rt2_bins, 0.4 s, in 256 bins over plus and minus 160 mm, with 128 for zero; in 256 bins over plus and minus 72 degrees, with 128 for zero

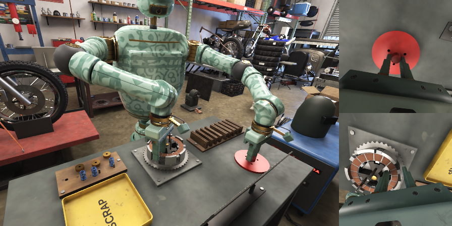R 524 -123 930, -1 1 -100, 67 -75 -1, 37. L 609 234 882, 0 0 -100, 22 -98 0, 24. Base. Camera 951 -299 1304, -81 39 -43, 40 91 6

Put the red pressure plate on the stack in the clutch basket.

0 127 116 153 128 128 130 189 128 127 164 128 128 128 255 128 128 128
